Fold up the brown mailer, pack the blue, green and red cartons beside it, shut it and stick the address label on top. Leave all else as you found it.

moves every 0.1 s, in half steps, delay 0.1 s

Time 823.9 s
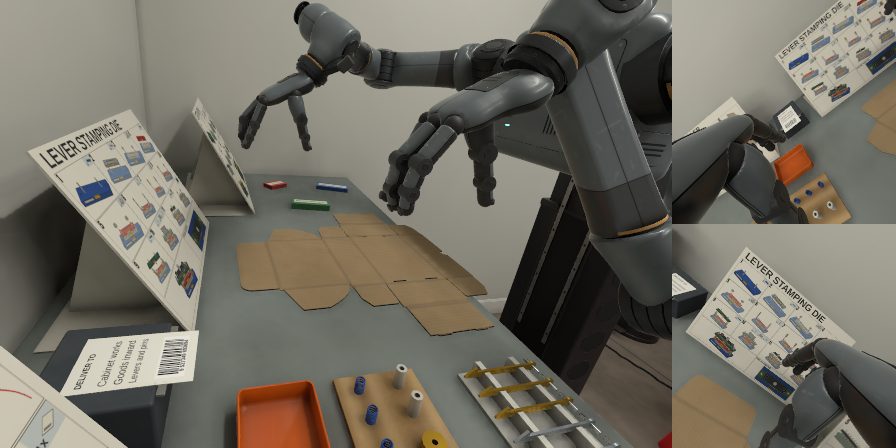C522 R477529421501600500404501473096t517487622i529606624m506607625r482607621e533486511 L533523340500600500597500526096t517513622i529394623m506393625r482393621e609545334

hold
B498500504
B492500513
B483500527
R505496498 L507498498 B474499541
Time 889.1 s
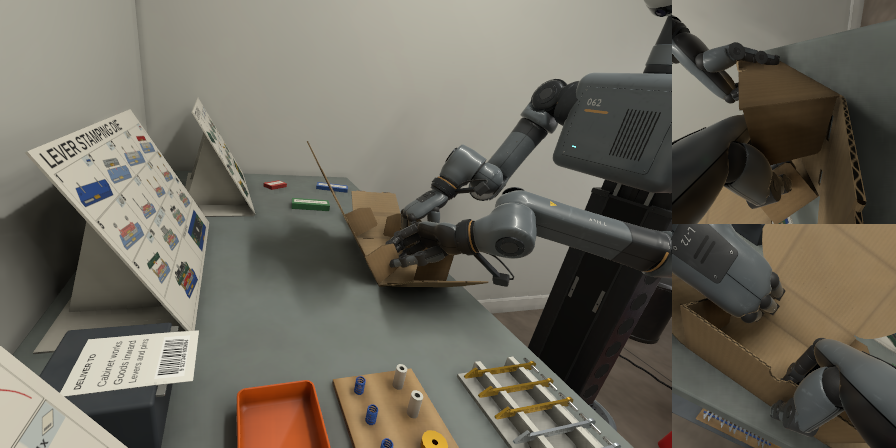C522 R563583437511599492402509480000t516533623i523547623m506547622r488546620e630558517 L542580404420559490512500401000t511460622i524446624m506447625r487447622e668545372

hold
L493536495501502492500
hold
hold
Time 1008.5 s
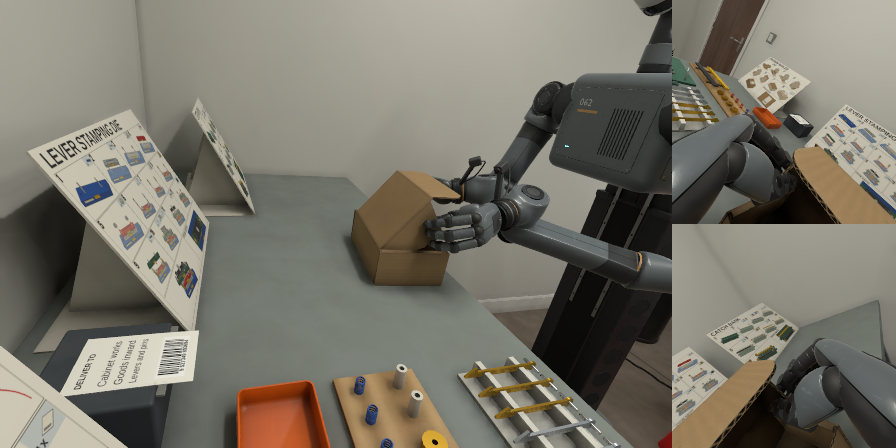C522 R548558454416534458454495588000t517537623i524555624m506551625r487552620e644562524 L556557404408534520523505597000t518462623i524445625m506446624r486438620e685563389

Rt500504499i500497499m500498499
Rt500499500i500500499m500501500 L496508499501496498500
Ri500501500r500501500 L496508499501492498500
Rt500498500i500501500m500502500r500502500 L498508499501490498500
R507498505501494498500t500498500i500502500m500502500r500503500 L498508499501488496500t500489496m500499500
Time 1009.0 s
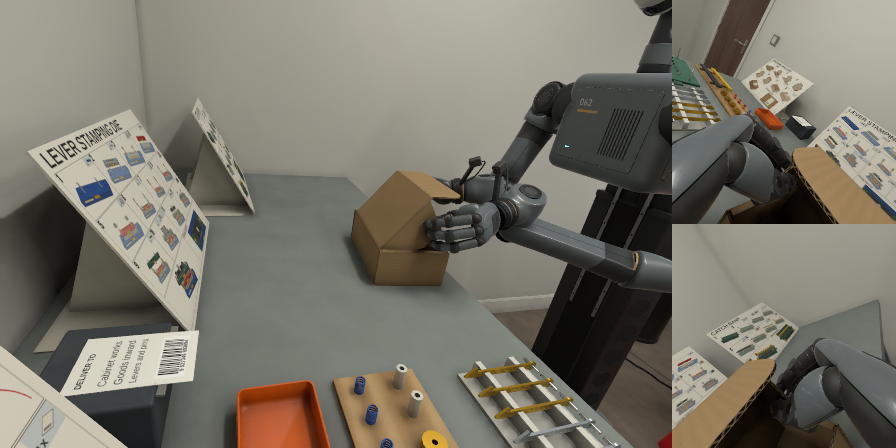C522 R548558454416534458453495588003t517535623i524557625m506553625r487553620e645562524 L555557404407533516518505598000t518462624i524446625m506446624r486438620e684563391

R522490515500488500500t500496500i500503500m500504500r500504500 L498508499501488496500
R533484532505482498500t500491500i501509500m500511500r499508500 L499508497501488498500
R535480543510474495500t500487500i502516499m500518499r499514501 L501508498501488498500t500490497m500502499
R519480546519466490500t500484500i502517500m500518499r498518501 L499510497501490496500
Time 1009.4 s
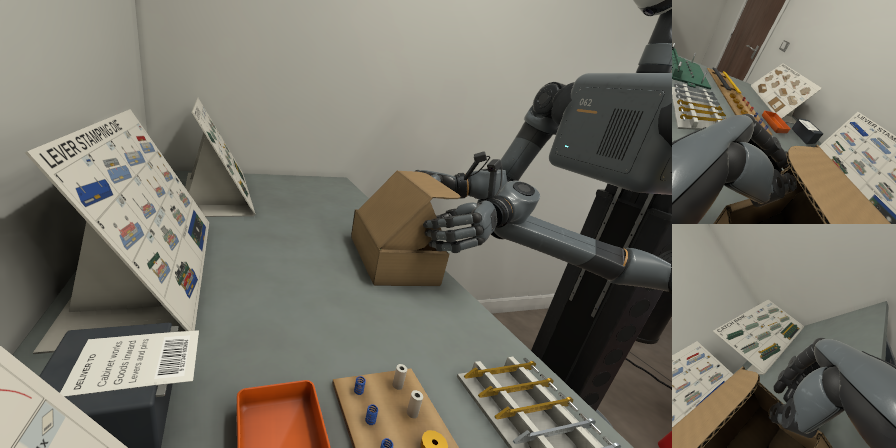C522 R554555459423538448442493581022t517527624i525566624m506564625r486562620e650562536 L555557404406533508510503599000t517462623i524447625m506446624r486438620e682564395

R497484542528462483500t500490500i501511500m500513500e490468588
R483488539534460479500m500506500r499509500e469456582
R479488537536460479500m500502500e459448579 L498508495501498498500
R475480531537460482500e449438572 L500508496
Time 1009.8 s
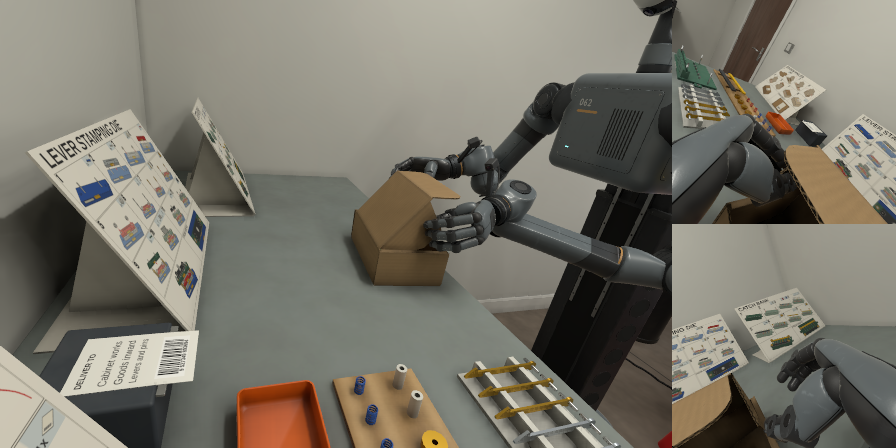C522 R553553468446560440420486558044t517517623i526577624m506577624r485577621e645553554 L555557404406533507508503600000t517462624i524447625m506446623r486438620e681565396

R469472520535458486500e437430559
R463462507537456488500e426422547
R458452499538456491500e420414536
R457448494537456493500e419412522
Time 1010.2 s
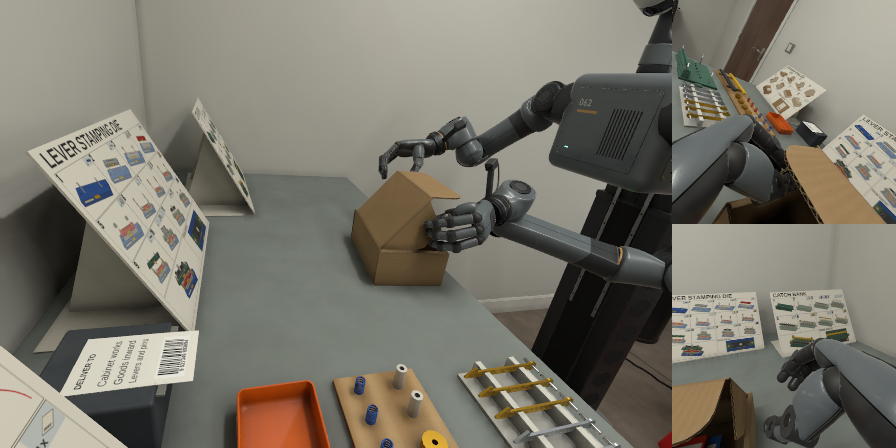C522 R546546470471579446405482525044t517517624i526577624m506577624r485577621e630537565 L555557404406533506508503600000t517462624i524447625m506446623r486438620e682564397

R459448491536456495500e424412509
R471450465538464495500e416426479
R490452430542474497500
R508458400544482498500
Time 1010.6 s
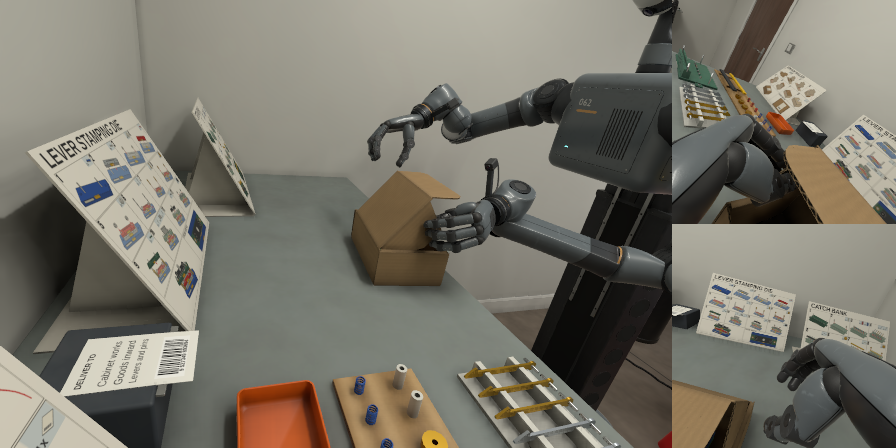C522 R541536463486593466402482493044t517517624i526577624m506577624r485577621e612521560 L555557404406533506508503600000t517462623i524447625m506446624r486438620e682565397

R518464387542486497500
R528480382536494495500
R536502383528502494500
R537514398520506493500e465480386
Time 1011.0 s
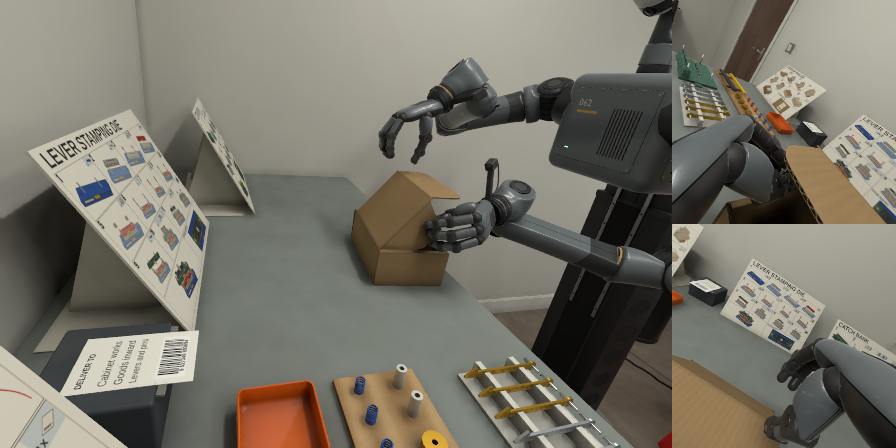C522 R547532440491599491402489484044t517517624i526577624m506577624r485577621e595515533 L555557404406533506508503600000t517462624i524447625m506446623r486438620e682565397

R531516420515506495500
R519512451510504497500
R507506481503502499500
hold
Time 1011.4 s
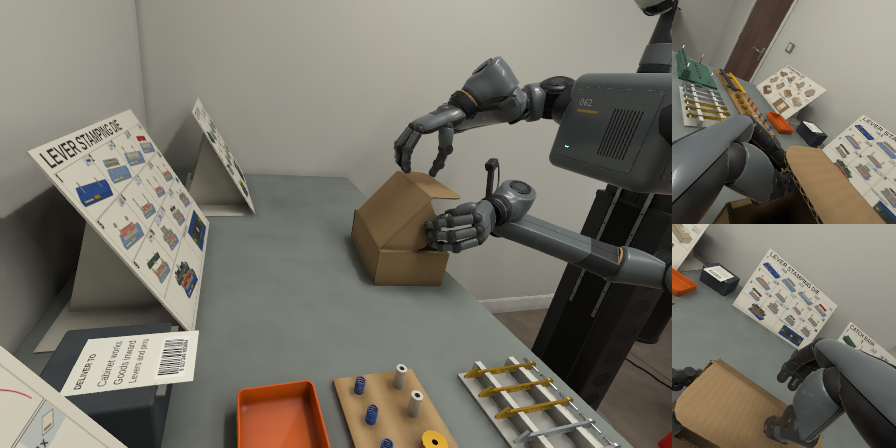C522 R552535428493600500401493487044t517517624i526577624m506577624r485577621e593512520 L555557404406533506508503600000t517462624i524447625m506447623r486438620e682564397

hold
hold
hold
hold
R497502501
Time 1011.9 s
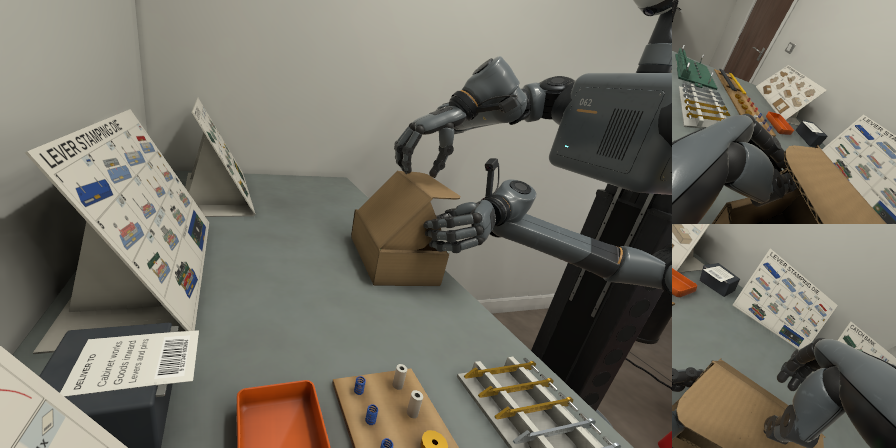C522 R552535429493600499401493487044t517517624i526577624m506577624r485577621e593513520 L555557404406533506508503600000t517462624i524447625m506447623r486438620e682564397

hold
R498502499
R498502499
hold
L500500500500500500500
hold
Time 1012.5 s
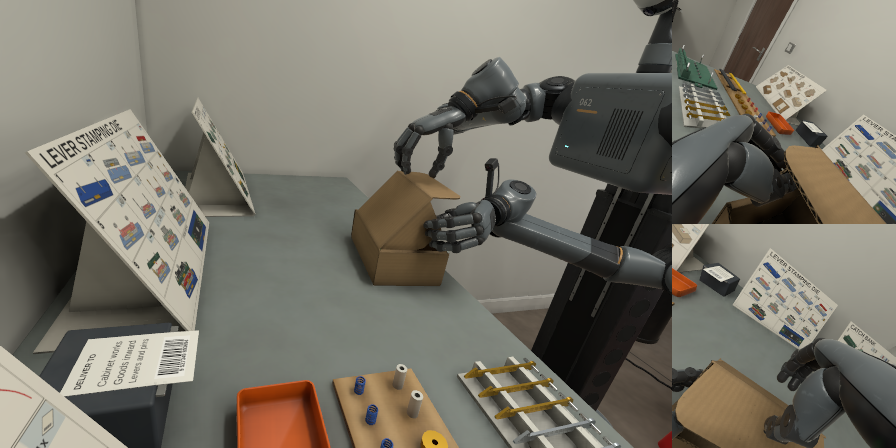C522 R551535429493600499401493487044t517517624i526577624m506577624r485577621e593513520 L555557404406533507508503600000t517462624i524447625m506447623r486438620e682564397

hold
hold
L500500500500500500500
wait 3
R502508501500500494500 Lt500491497
